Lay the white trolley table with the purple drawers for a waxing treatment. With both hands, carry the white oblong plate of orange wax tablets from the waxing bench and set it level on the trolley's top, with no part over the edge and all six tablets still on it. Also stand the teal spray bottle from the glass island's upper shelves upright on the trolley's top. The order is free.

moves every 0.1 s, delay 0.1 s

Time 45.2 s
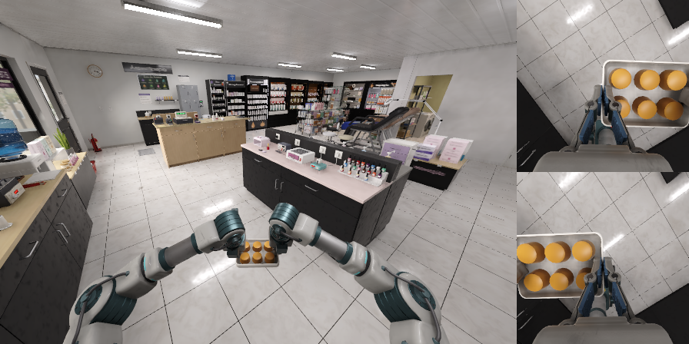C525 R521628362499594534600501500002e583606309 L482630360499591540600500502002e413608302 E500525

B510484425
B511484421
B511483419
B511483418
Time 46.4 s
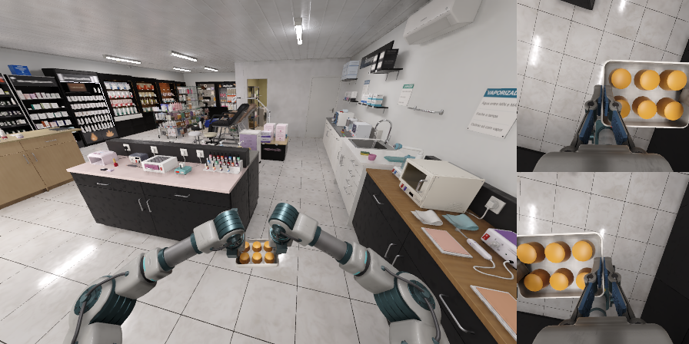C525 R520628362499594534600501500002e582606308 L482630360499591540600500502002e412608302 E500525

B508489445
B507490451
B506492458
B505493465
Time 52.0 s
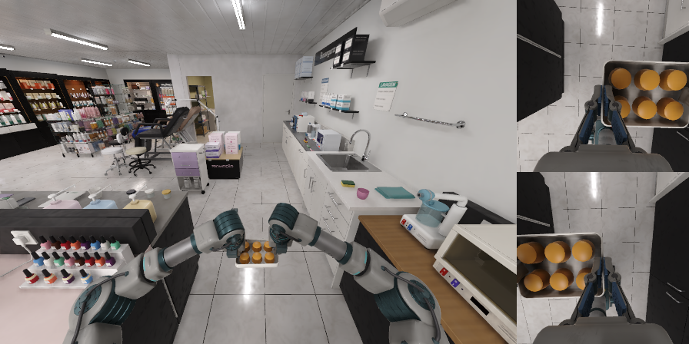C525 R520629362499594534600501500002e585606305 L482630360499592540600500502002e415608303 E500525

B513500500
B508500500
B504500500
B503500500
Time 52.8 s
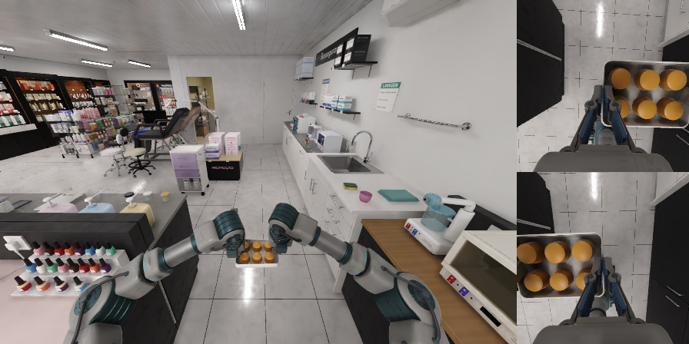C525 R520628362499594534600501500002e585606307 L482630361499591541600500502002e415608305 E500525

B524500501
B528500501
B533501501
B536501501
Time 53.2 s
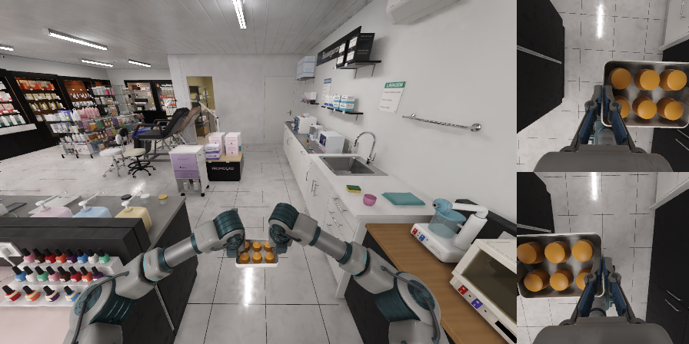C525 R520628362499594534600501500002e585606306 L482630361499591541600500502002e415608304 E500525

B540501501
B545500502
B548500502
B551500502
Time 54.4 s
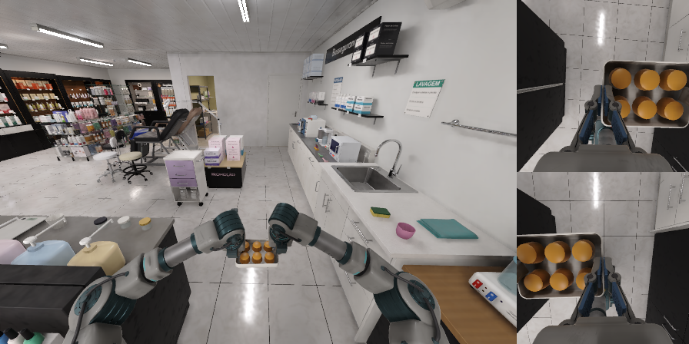C525 R520628362499594534600501500002e585606303 L482630361499591540600500502002e416608301 E500525

B573501503
B573501503
B573501503
B574501503
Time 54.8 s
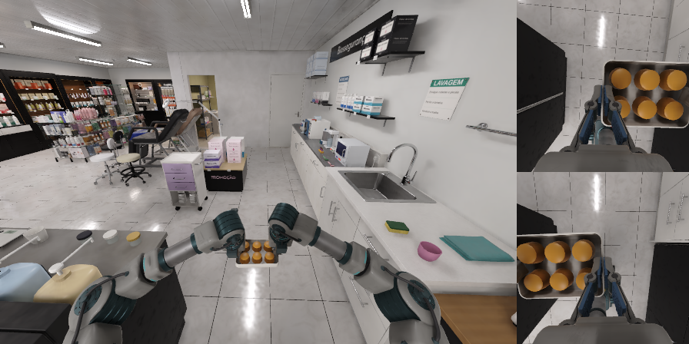C525 R520629362499594534600501500002e585606307 L482630360499591540600500502002e415608305 E500525

B575501503
B574500503
B575500503
B574501503
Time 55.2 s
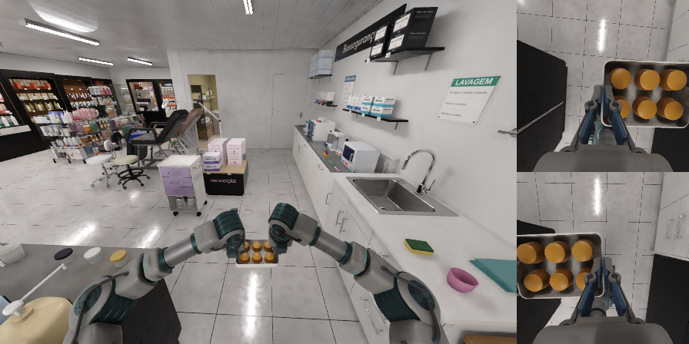C525 R520628362499594534600501500002e585606303 L482630360499591540600500502002e416608301 E500525

B572501502
B572501502
B569501503
B568501503
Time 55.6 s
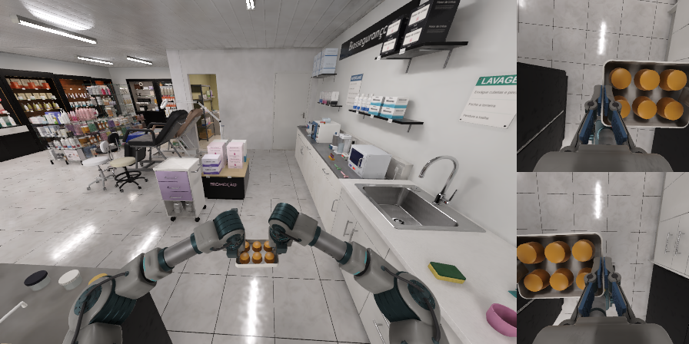C525 R520628362499594534600501500002e585606303 L482630360499591540600500502002e416608301 E500525

B565501502
B563501502
B562501503
B558501503
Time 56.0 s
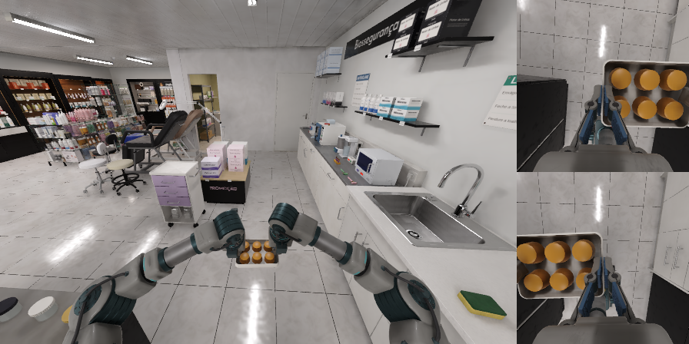C525 R520628362499594534600501500002e585606307 L482630360499591540600500502002e415608305 E500525

B555500502
B552500502
B548501502
B544501501
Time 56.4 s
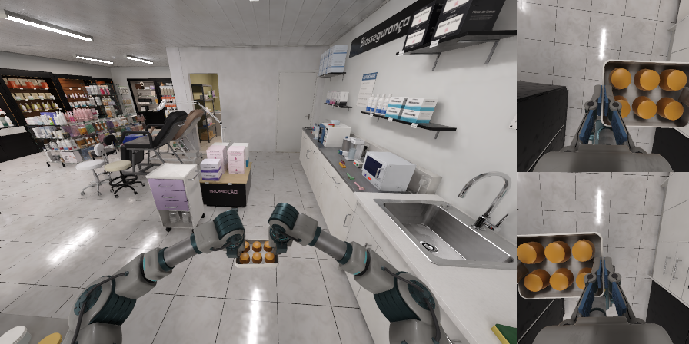C525 R520629362499594534600501500002e585606307 L482630360499591540600500502002e415608305 E500525

L498499498 B540500501
B537500502
B533500502
B528500501
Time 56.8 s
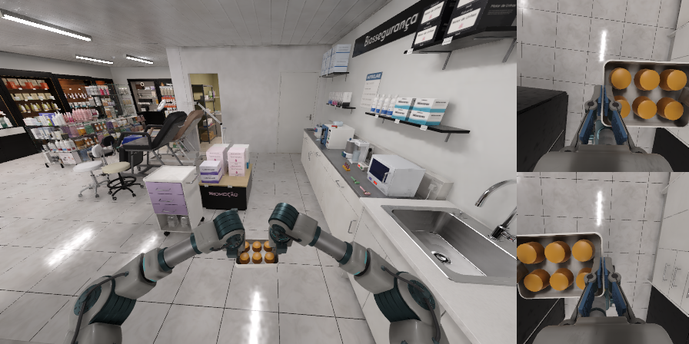C525 R520629362499594534600501500002e585606305 L482630360499591540600500502002e415608303 E500525

B525501500
B520501500
B515500501
B510500501
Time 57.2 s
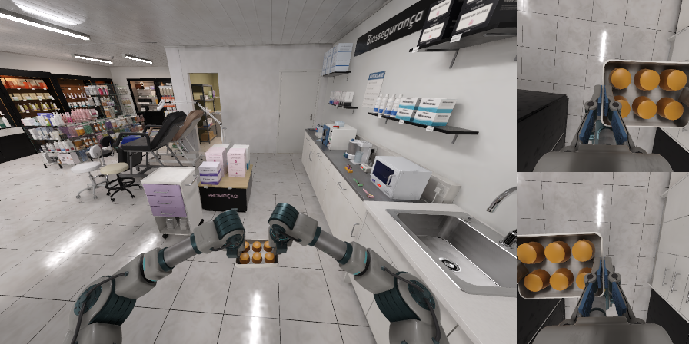C525 R520629362499594533600501500002e585606306 L482630360499592540600500502002e415608303 E500525

B506500500
B503500500
B506500503
B512502506
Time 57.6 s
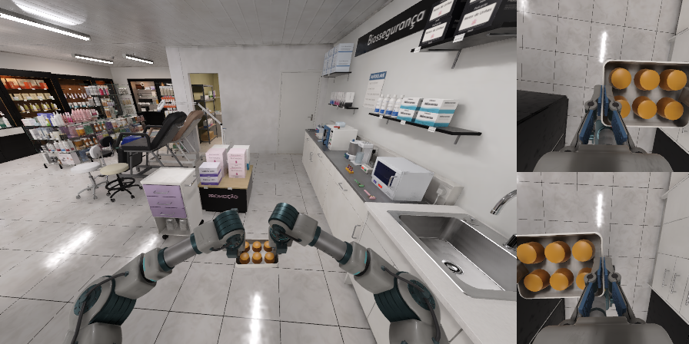C525 R520628362499594534600501500002e585606307 L482630360499591541600500502002e415608305 E500525

B519503510
B526504514
B534504517
B540505520
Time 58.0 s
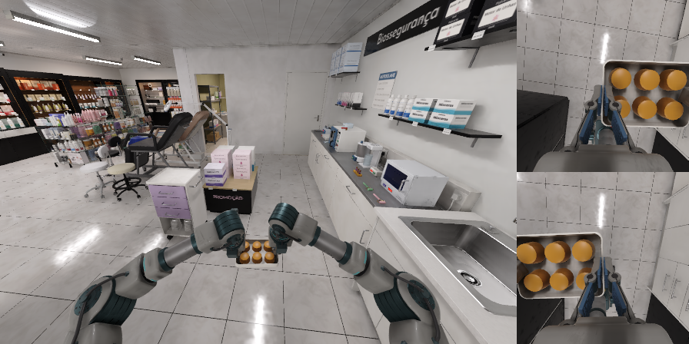C525 R520628362499594534600501500002e585606305 L482630361499591541600500502002e416608304 E500525

B546507524
B551508526
B556508528
B560508531
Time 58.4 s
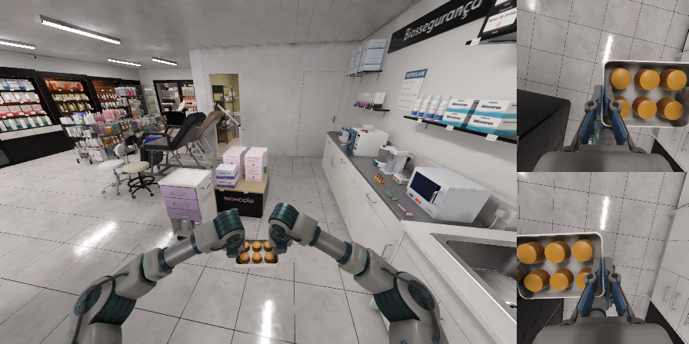C525 R520628362499594534600501500002e585606304 L482630361499591541600500502002e416608303 E500525

B565510533
B566510534
B568510535
B571511536
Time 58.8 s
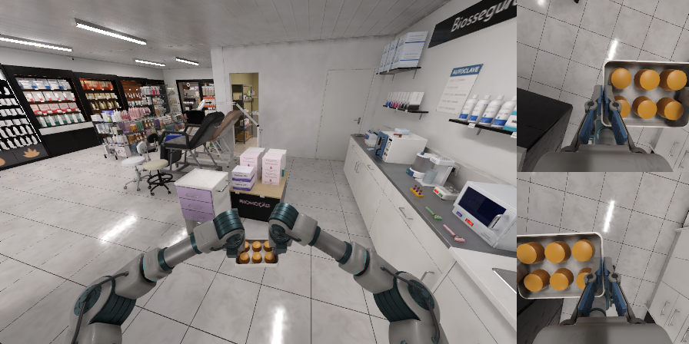C525 R520629362499594534600501500002e586606302 L482630360499591540600500502002e416608302 E500525

B570511536
B571511536
B570510536
B569510535
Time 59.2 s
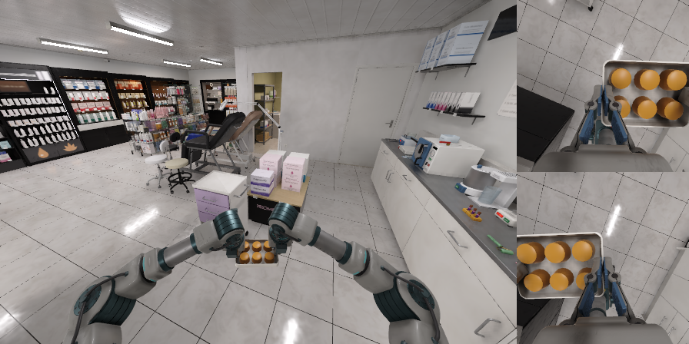C525 R520629362499594534600501500002e586606302 L482630360499591540600500502002e416608302 E500525

B565510533
B561510531
B559509530
B553508528
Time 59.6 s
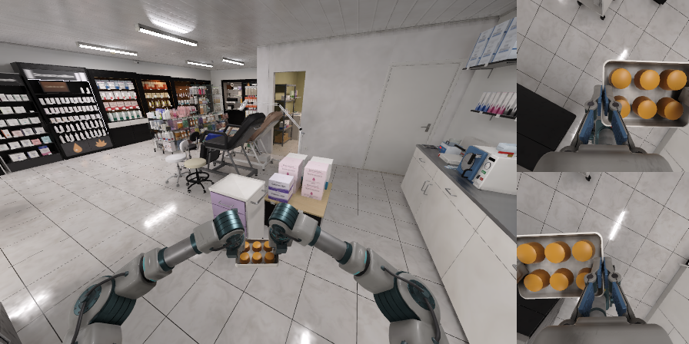C525 R520628362499594534600501500002e585606307 L482630360499591540600500502002e415608305 E500525

B548507525
B544506522
B537505519
B530504516
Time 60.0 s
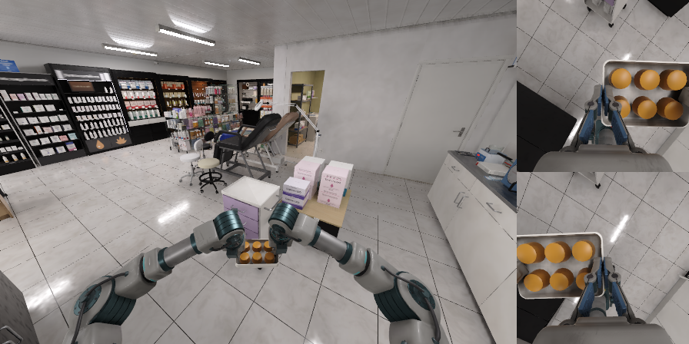C525 R520629362499594533600501500002e585606306 L482630360499592540600500502002e415608304 E500525

B523503512
B516502508
B509501504
B504501502
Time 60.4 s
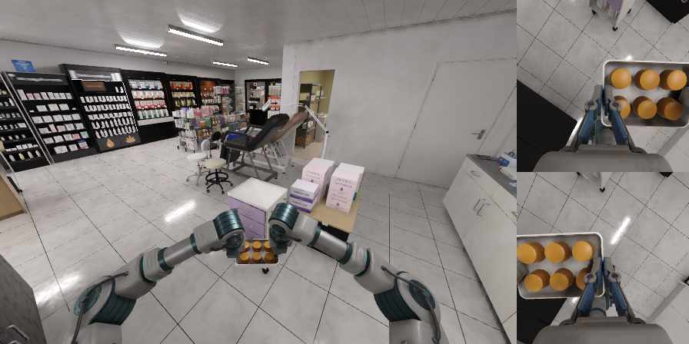C525 R520629362499594533600501500002e586606306 L482630360499592540600500502002e416608304 E500525

B506503500
B512506499
B520510500
B526514500
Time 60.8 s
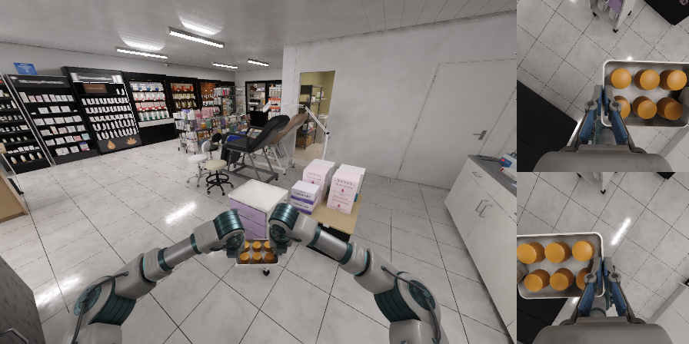C525 R520628363499594534600501500002e584606307 L482630361499591541600500502002e415608305 E500525

B533517500
B540520500
B545523500
B550525500
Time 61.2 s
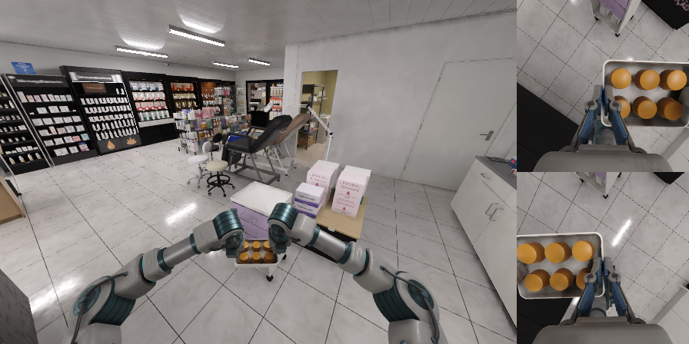C525 R519628363499594534600501500002e585606306 L481630361499591541600500502002e415608303 E500525

B554526500
B558528499
B560530499
B562531500
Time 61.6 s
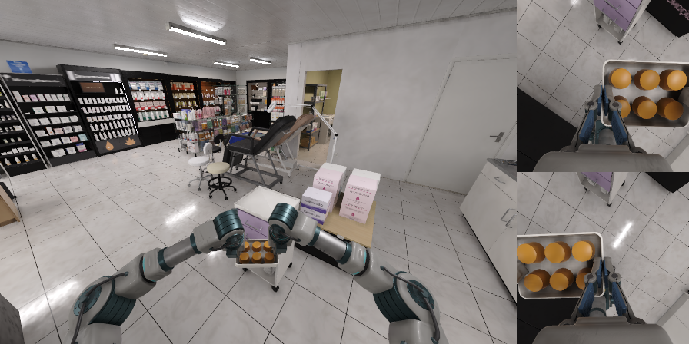C525 R520629362499594534600501500002e586606304 L482630361499591541600500502002e416608302 E500525

B563531500
B564532500
B562532500
B561531500
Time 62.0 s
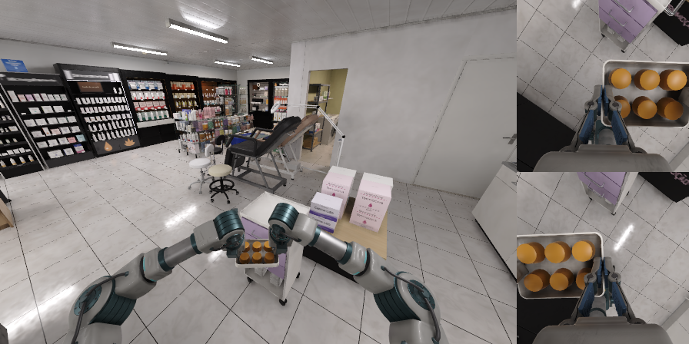C525 R520629362499594534600501500002e586606304 L482630360499591541600500502002e417608301 E500525

B558529500
B555527500
B552526500
B547523500
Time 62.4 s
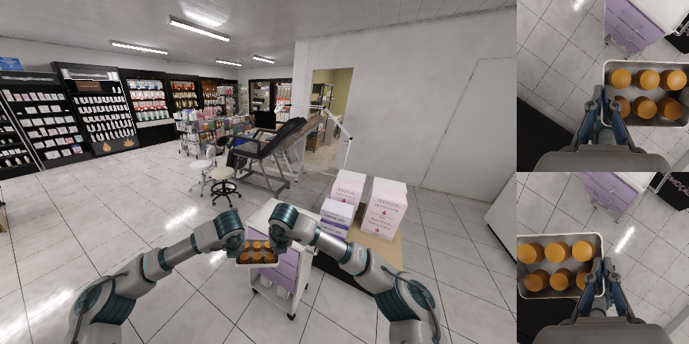C525 R520628362499594534600501500002e585606307 L482630360499591540600500502002e416608305 E500525

B541520500
B536518500
B529515500
B523512500
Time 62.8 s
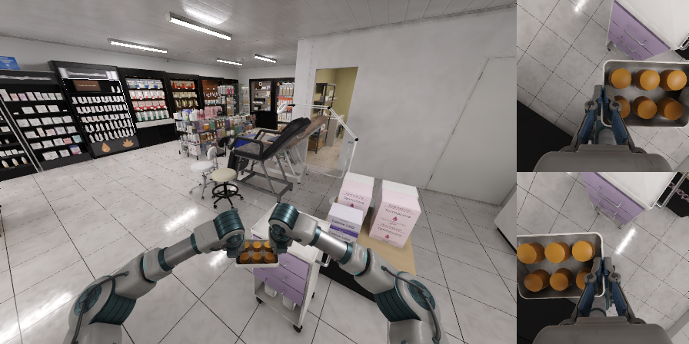C525 R521629362499594533600501500002e587606305 L482630360500592540600500502002e417608302 E500525

B516508500
B509504500
hold
hold
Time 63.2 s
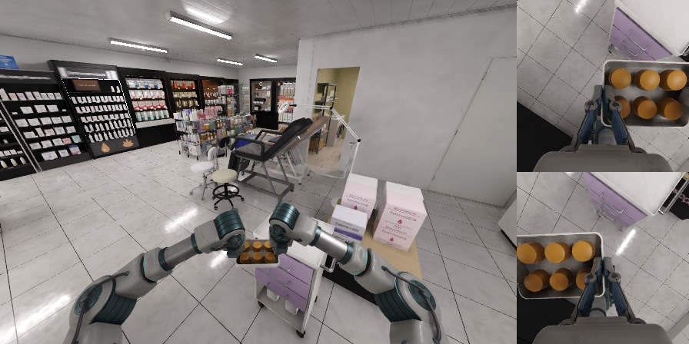C525 R521629362499594533600500500002e587606306 L483630360500592540600499502002e417608304 E500525

hold
hold
hold
hold
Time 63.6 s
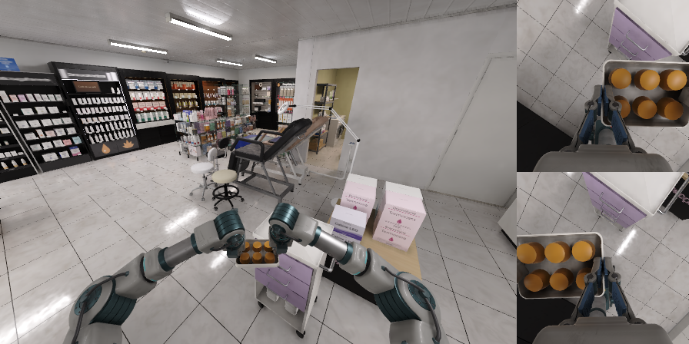C525 R520628362499594534600501500002e585606307 L482630360499591541600500502002e415608305 E500525

hold
hold
hold
R500498499500500500500 L500499499500500500500
B504500498
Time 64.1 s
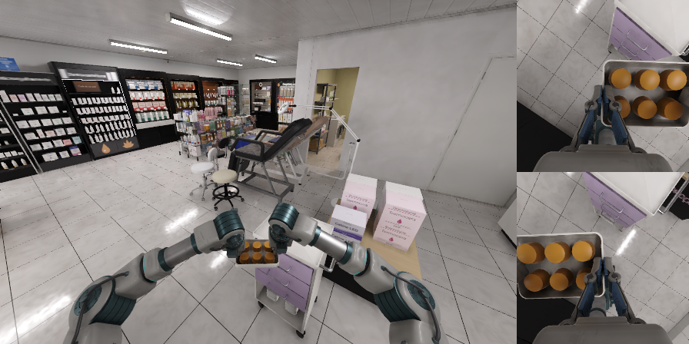C525 R520628362499594534600501500002e585606307 L482630360499591541600500502002e415608305 E500525

R500498498 B512501493
B522503488
B531504483
L499500502 B539504478
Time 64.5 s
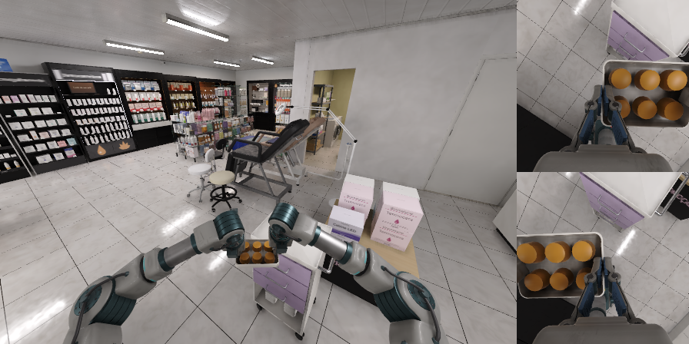C525 R520628363499594534600501500002e585606309 L482630361500591541600499502002e415608307 E500525

B547504473
B554505469
B558505467
B564506464
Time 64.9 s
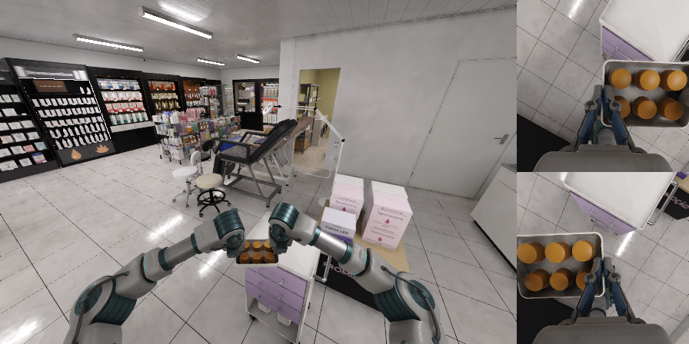C525 R520628362499594534600501501002e585606308 L482630361499591540600500502002e416608305 E500525

B565506463
B568506462
B569506461
B567506462
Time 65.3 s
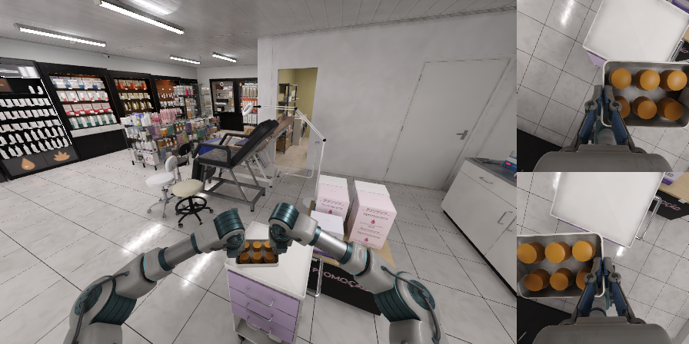C525 R521628362499594534600501501002e586606307 L482630361499591540600500502002e416608305 E500525

B564505464
B560505466
B555505468
B549505472
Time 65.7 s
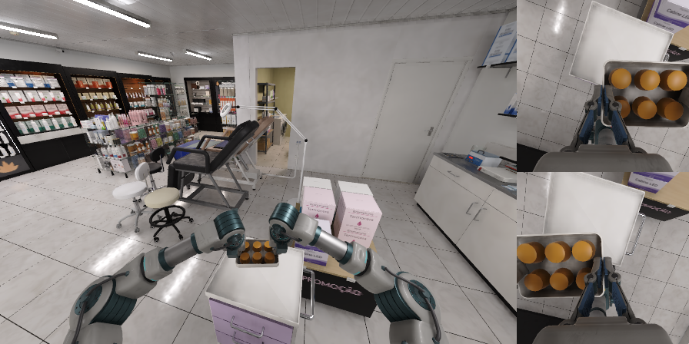C525 R521629362499594533600501500002e586606306 L482630360499592540600500502002e416608304 E500525

B543504476
B534504481
B525503486
B516502490
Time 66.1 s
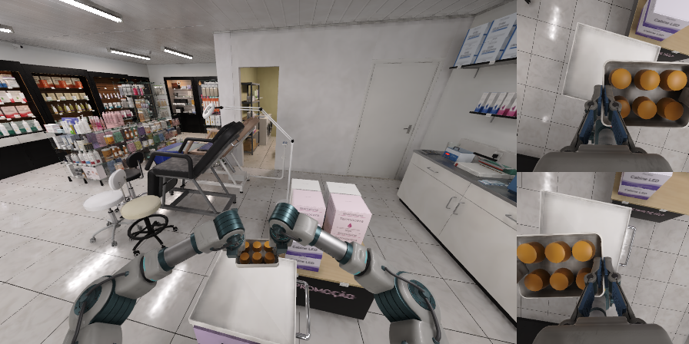C525 R520629361499594533600501501002e585605306 L482630360499592540600500502002e416608304 E500525

B507501496
hold
hold
hold
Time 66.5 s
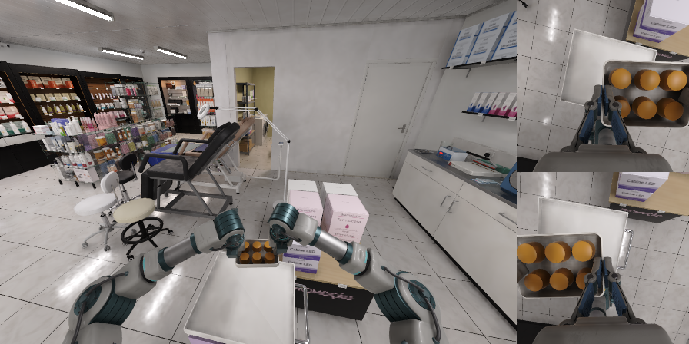C525 R520628362499594533600501501002e585606307 L482630360499592540600500502002e415608305 E500525

hold
R501503499 L501504500
R501509498500501500500 L501510500500501500500
R502520498500502500500 L502520500500502500500
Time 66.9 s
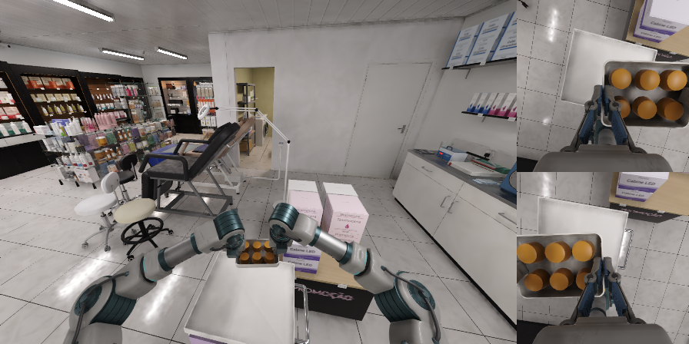C525 R520629362499594533600501500002e585606307 L482631360499592540600500502002e415609305 E500525

R503529498500502500500 L503529502500502500500
R505538499500503500500 L505538503500503500500
R505543498500503500500 L505543504500504500500
R505545498500503500500 L505545503500504500500
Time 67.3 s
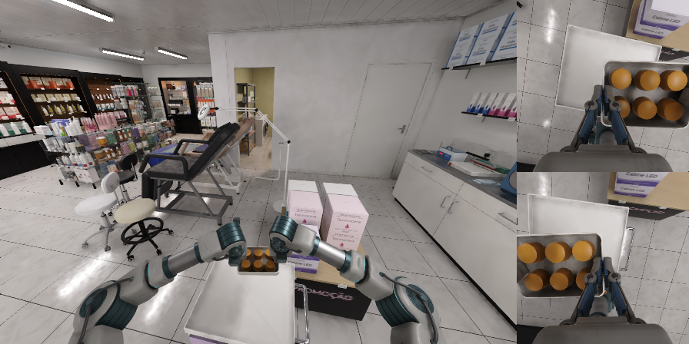C525 R522642362500594533600501497002e588613308 L483644362501592540600500499002e414616306 E500525

R505544498501503500500 L505544503501504500500
R505544498501503500500 L505544503501503500500
R504544497500503500500 L505544503500503500500
R504544498500503500500 L505544503500503500500
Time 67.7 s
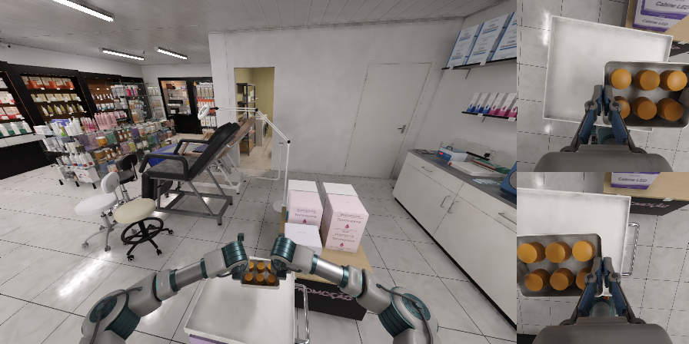C525 R524665362502594534600501490002e592626307 L486667364504591540600500492002e413629306 E500525

R503543498500503500500 L504543503500503500500
R503538498500502500500 L504538502500502500500
R502534497 L503534501500502500500
R501531497501500500500 L502531500
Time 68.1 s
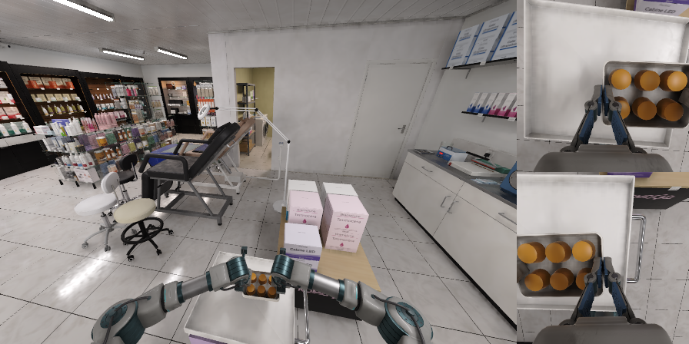C525 R525682362504594533599501486003e593634306 L487684366505592540599500488002e414637306 E500525

R500528498 L500528499
R499524498 L500524499
R499519498 L500519499
R499513498 L500513499e503504500
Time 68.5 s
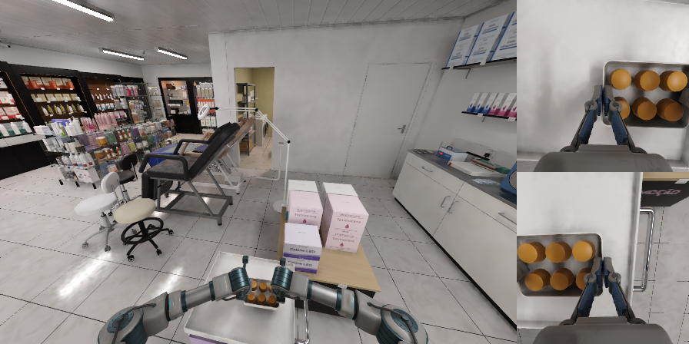C525 R526696362504594533599501485003e593641306 L488698366506591540599500487002e415644305 E500525

R499507498 L500507499
L500501499
R499499498
hold
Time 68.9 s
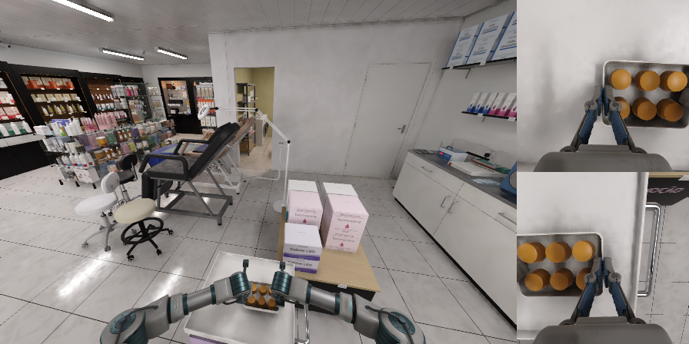C525 R526701362504594533599501485003e593643305 L488702366505591540599500487002e415645305 E500525

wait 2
R499498498 L500498499
R499499498 L500500499
R499501498 L500501499
R499502499 L500502499
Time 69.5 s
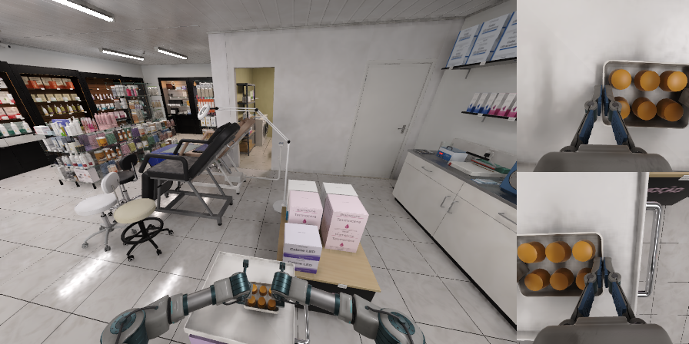C525 R526701362504594533599501485003e593643305 L488703366505591540599500487002e415645305 E500525

R499502499 L500502499
R498502498 L500502499
R498502498 L500502499
R500498499500500500500 L500498499500500500500
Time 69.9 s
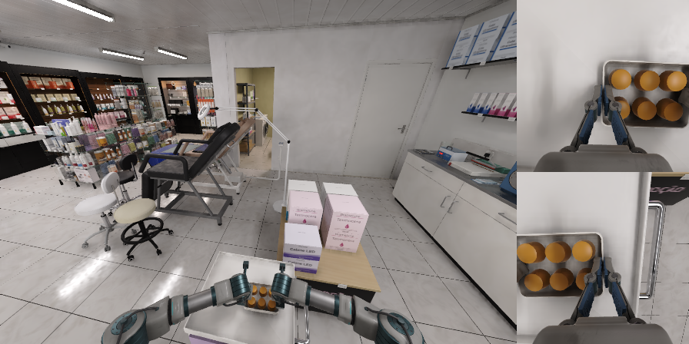C525 R526703362504594534599501485003e593644305 L488705366505591540599500487002e415646305 E500525

R499497499
R499497499500499500500
hold
hold
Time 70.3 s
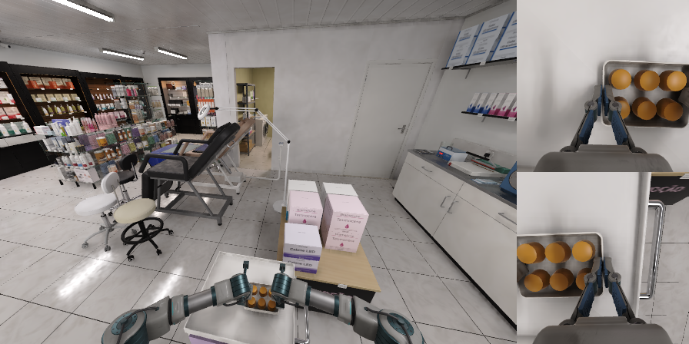C525 R526703362504594534599501485002e593644305 L488705366505591540599500487002e415646305 E500525

hold
R499498499500499500510 L499498500500499500510
R500499499500499500506 L498498500500499499506
R502499498 L497499500
hold
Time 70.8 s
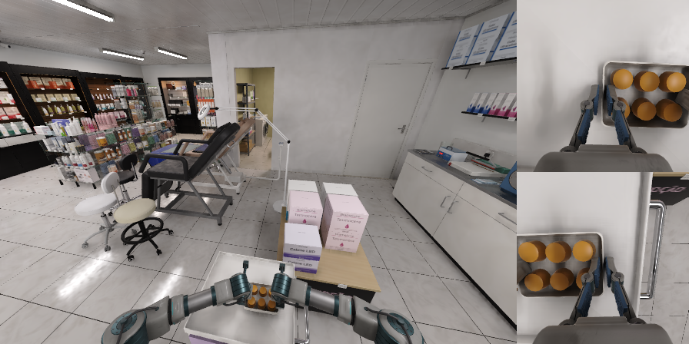C525 R526703362504594534599501485012e592644305 L487704366505591540599500487016e415646305 E500525

R501497499 L499498499
R500495499 L500496497
R500492497 L500492496
R500487495 L499487494
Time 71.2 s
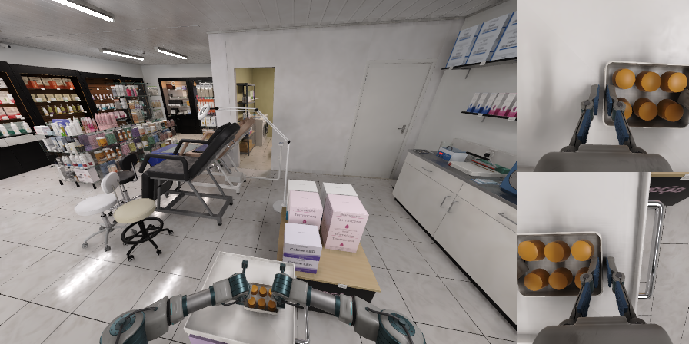C525 R526703362504594534599501486012e593644305 L487704366506591540599499488012e415646304 E500525

R500481493500499500509 L498481491500500500509
R502476491501498499500 L495476488
R505471489501497499515 L490472486501500500517
R510468488502495500500 L484468483502500500500
